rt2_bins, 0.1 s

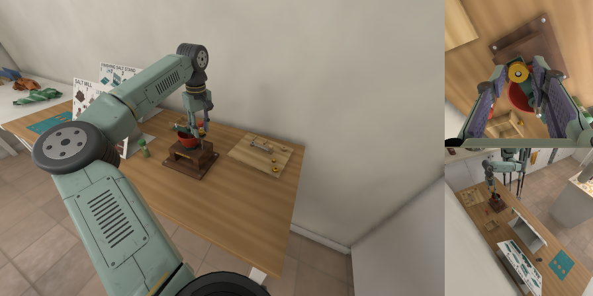R 770 87 180, 1 -1 -100, -58 81 -1, 36. Base. Camera 241 1 534, 76 0 -64, 1 -100 0

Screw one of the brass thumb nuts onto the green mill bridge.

0 128 128 128 127 128 167 178 128 128 128
